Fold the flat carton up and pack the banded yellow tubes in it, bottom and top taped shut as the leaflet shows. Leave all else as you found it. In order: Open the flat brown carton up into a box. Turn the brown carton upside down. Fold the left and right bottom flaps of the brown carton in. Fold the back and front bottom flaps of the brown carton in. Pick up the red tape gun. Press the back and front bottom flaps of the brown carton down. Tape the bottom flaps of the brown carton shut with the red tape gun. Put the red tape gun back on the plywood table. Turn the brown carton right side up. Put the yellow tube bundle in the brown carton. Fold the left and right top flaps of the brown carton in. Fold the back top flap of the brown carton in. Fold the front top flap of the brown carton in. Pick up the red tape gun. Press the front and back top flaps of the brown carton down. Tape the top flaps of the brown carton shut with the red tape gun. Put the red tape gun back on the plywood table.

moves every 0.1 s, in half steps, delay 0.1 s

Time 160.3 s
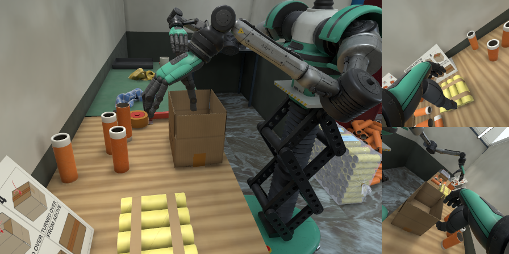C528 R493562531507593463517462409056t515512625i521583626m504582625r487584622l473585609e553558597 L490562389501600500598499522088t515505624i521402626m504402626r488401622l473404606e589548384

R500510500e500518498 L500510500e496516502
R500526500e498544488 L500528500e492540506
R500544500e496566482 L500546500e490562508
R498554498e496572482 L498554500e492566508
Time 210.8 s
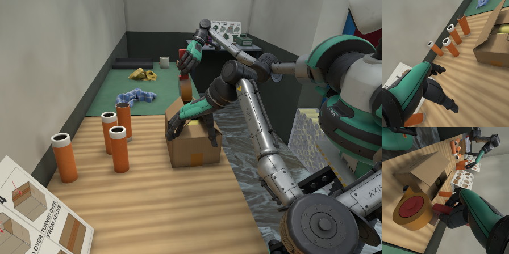C528 R494580530439580496518510402016t516533624i515563625m504563625r488555619l472560609e577567513 L505589403500600500592500461096t515512623i521399626m504394626r487394622l472396603e549580318

R502498492e506498506 L526488609500498500500
R502496494i500476490r501496498e506498504 L519496612500496500500e474474595
Re502498502 L509508612500496500500e474452583
R502498498 L499514612500494502500e480446582
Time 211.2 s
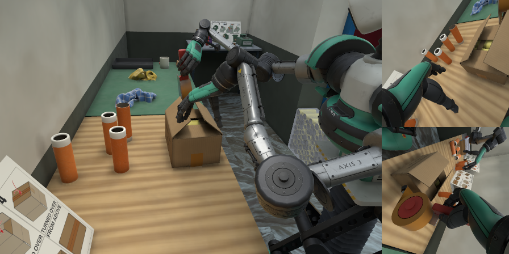C528 R494580529440580496519509402016t516533624i517564625m504563625r489555619l472560609e579567513 L510587426501600500593499463096t515512623i521399626m504394626r487394622l472396603e542576338

Rt498537481i504478491r500496498 L493516612502492502500e492462592
L495518614502492500500e502466598
L495518614502494500500e506448596
L494516610502494502500e512434592
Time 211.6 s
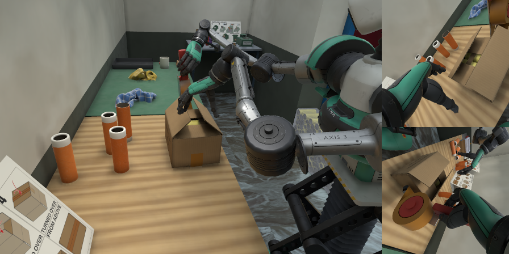C528 R494580529440580496519509402016t516533624i516564625m504563625r488555619l472560609e579567514 L509591450501600499595499467096t515512623i521399626m504394626r487394622l472396603e540567358

L496512588502494502500e518442580
Rt497537481i503477491 L497508564502494502500e519460560
L497504532e511476532
L498502510e504496508
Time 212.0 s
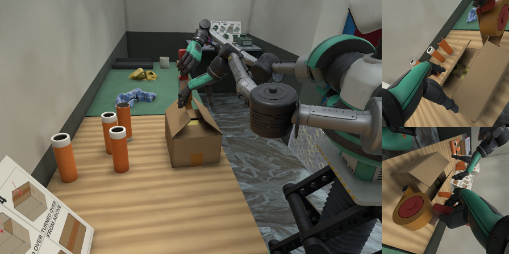C528 R494580529439579496519509402016t516533624i517564625m504563625r488555619l472560609e579567514 L508593467500600499596500471096t515512623i521399626m504394626r487394622l472396603e544555375

Le500502498
hold
hold
hold
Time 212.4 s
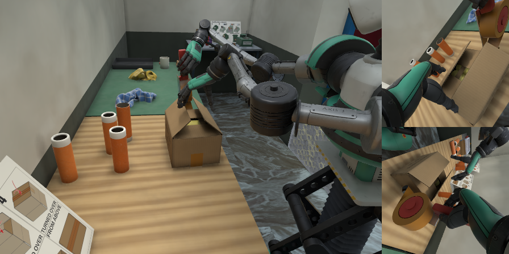C528 R494580529440580496519509402016t516533624i517564625m504563625r488555619l472560609e579567514 L508593467500600500596500471096t515512623i521399626m504394626r487394622l472396603e545554376

hold
R504496498
Rt496537481i503476490
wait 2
Ri497478491 L500512500e498492498
